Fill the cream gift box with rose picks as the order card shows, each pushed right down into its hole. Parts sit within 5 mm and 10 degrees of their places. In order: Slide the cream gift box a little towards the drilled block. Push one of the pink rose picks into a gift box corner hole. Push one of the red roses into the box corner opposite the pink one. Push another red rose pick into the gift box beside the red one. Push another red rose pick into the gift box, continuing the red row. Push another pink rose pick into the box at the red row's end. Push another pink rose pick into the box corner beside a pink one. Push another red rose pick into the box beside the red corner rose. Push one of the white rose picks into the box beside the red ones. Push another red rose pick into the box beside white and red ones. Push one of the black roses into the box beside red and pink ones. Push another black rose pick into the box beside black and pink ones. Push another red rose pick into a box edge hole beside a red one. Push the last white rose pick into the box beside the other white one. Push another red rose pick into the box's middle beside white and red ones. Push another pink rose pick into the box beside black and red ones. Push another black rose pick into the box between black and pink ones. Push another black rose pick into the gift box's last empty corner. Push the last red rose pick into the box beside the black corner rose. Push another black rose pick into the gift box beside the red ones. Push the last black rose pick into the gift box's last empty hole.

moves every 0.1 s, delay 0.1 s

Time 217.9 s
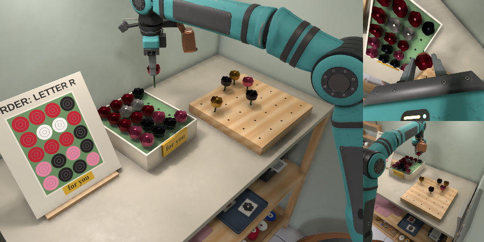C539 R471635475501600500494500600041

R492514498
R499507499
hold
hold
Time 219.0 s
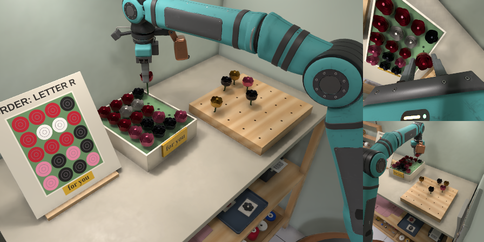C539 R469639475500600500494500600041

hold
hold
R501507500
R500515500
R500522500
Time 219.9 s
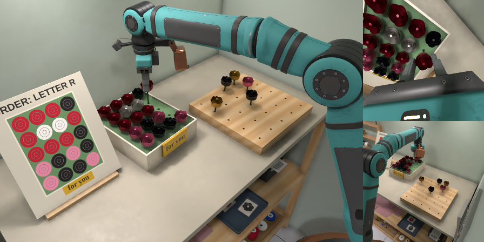C539 R468650475500600500494500600041

R502532500
R502527500
R502520500
R502511500
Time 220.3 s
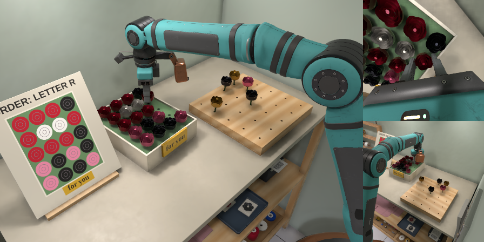C539 R468660475500600500494500600041

hold
hold
R501501500500500500515
hold
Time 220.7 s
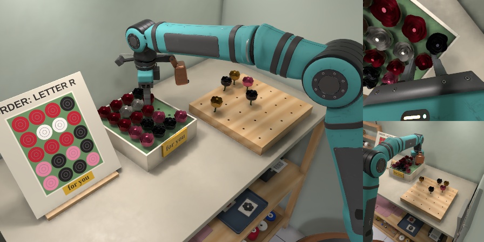C539 R468661475500600500494500600041

hold
hold
hold
hold
R501490500
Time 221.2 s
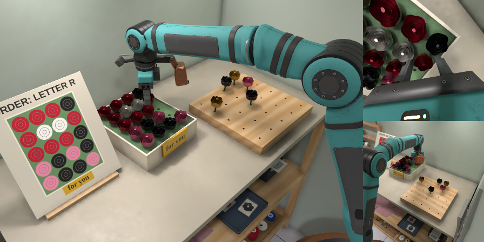C539 R468662475500600500494500600056

R502480500
R505468501
R510462503
R523465510
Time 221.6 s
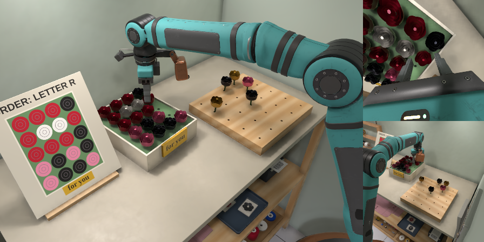C539 R469654475500600500494500600056

R538472517
R551483523499501501500
R558491525499502502500
R560496527500503503500
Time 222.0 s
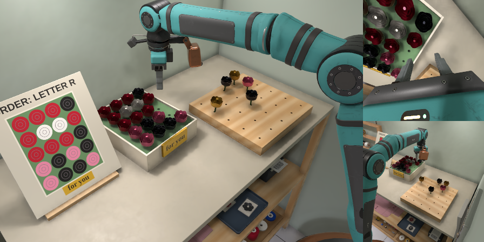C539 R482647481499600500494500600056

R561498527500503503500
R561499527500503503500
R561499527500503503500
R561499527
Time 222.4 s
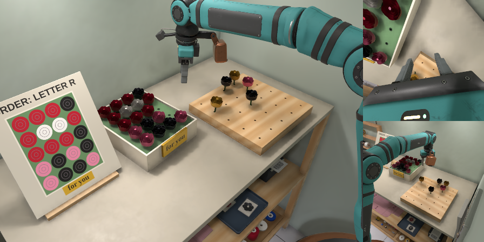C539 R502646489495600499497501600056

R561499527501502502500
R561500527501502502500
R560501526500503502500
R556506525500502502500
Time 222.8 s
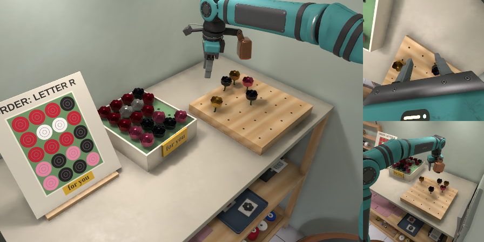C539 R525647500492600500500500600056

R550512522
R536518515
R521520508
R509514503
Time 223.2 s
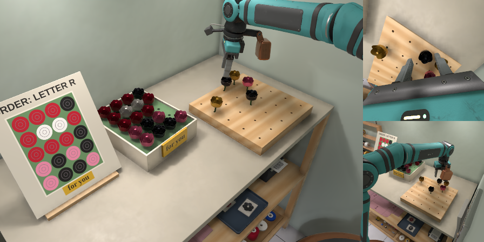C539 R539652506490600500501500600056

R503507500
hold
hold
hold
hold
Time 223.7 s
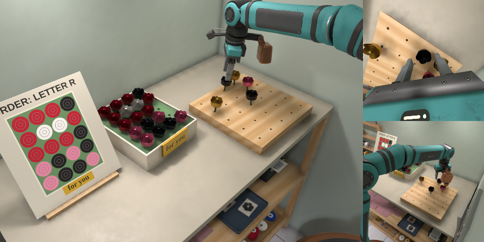C539 R540654506491600500501500600056

hold
R499499498
hold
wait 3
R500503499500500501500
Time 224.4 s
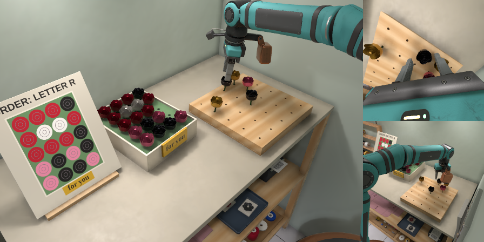C539 R539654506491600500501500600056

R501509499500500502500
R501516499
R501519498
R501517498
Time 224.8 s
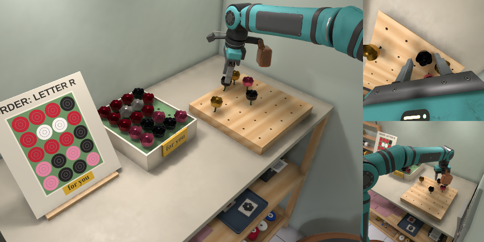C539 R540659506489599500501500600056

R500510499
R501504499
hold
R500499499500500500482
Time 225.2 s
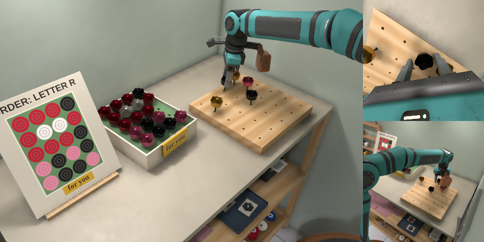C539 R540662506489599500501500600056

R500499499
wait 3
R500499499500500500496
hold
hold
R500490499
R500479499
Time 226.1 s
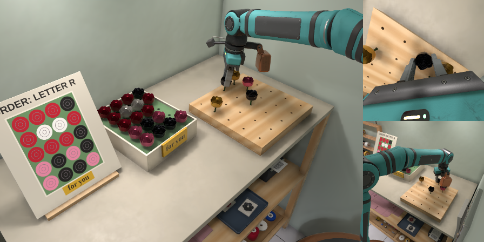C539 R540662506489599500501500600041

R500461499
R499447498
R492439494
R483439488
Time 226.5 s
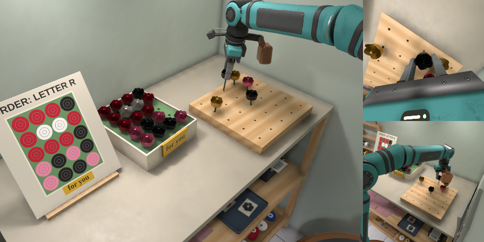C539 R539652506489599500501500600041

R470449479500499499500
R458462471500498498500
R449478465500498497500
R445489463500497497500
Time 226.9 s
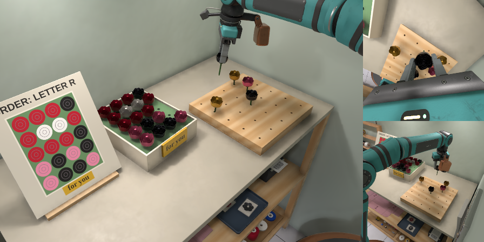C539 R531634500490600500501500600041

R443496462500497497500
R443498461500497497500
R444499461500497496500
R444498461500497497500
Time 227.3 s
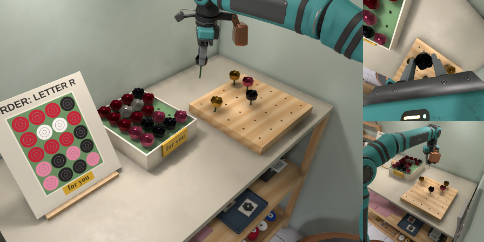C539 R512631488495600500497500600041

R444499462500498497500
R444500463500498498500
R447505464500498498500
R453511468
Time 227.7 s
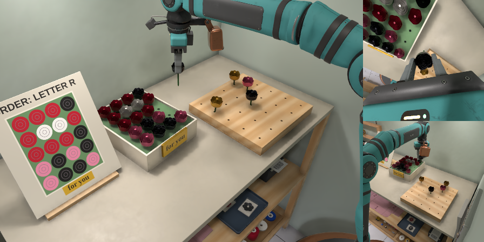C539 R490631474499600500494500600041

R466517477
R481519486
R493514494
hold
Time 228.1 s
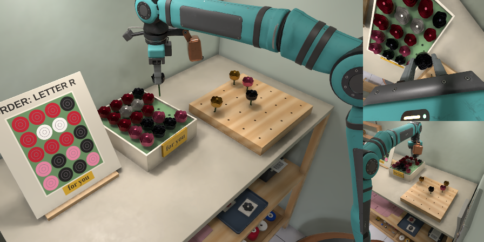C539 R478638467501600500493500600041

R501501499
hold
hold
hold
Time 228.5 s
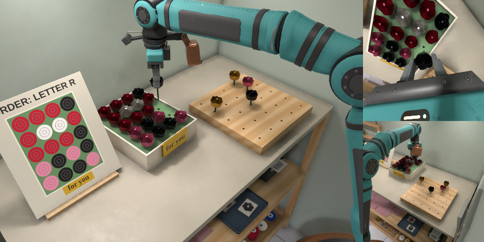C539 R478639466500600500493500600041

hold
hold
R502498501
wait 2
R502499500
hold
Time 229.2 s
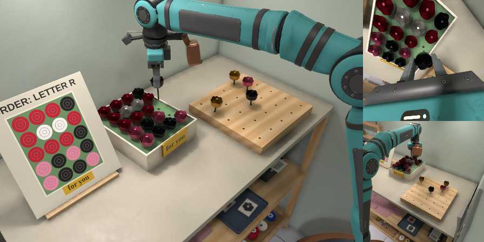C539 R478639467500600500493500600041

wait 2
R501506499
R500514499
R500521499
R500524499
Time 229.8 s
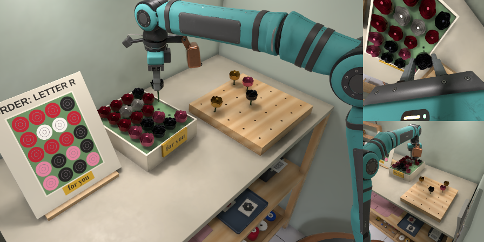C539 R478642467500600500493500600041

R501526499
R502529500
R502532501
R502532501
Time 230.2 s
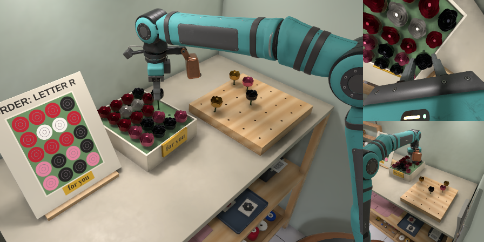C539 R478653466500600500493500600041

R502527500
R502520500
R502511500
hold
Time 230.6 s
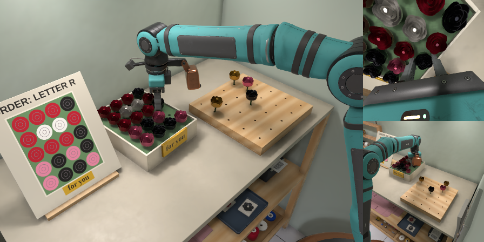C539 R478661467500600500493500600041

hold
R501501500500500500515
hold
hold
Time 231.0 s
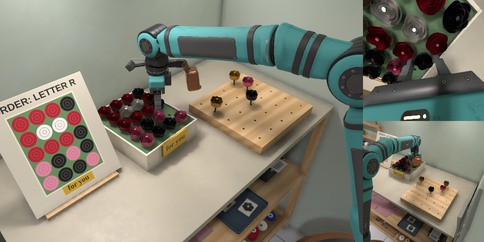C539 R478662467500600500493500600056

hold
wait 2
R501489500
R502479500
R506466501
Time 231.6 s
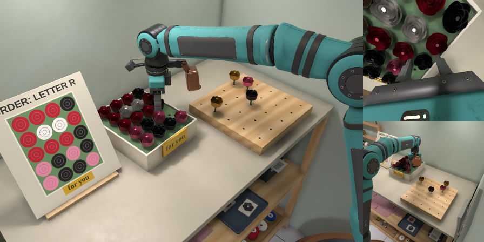C539 R478659467500600500493500600056

R513461502
R529465506
R546473509500501500500
R560484512500501499500
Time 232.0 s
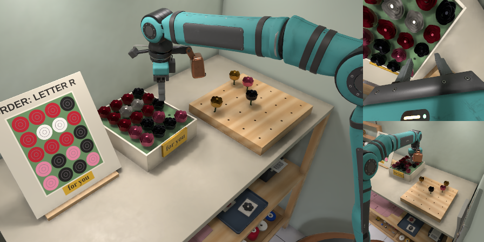C539 R486648468500600500494500600056

R567492514500502499500
R569497514500502498500
R569499514500503498500
R569499514500503498500
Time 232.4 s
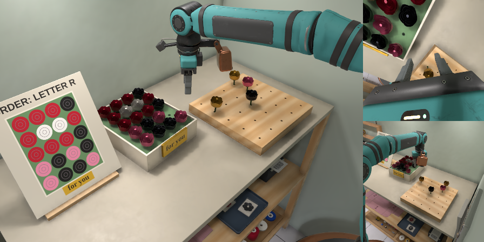C539 R508646473501600500496500600056

R569500514500503498500
R570500514501503498500
R569499514
R569499514501502498500
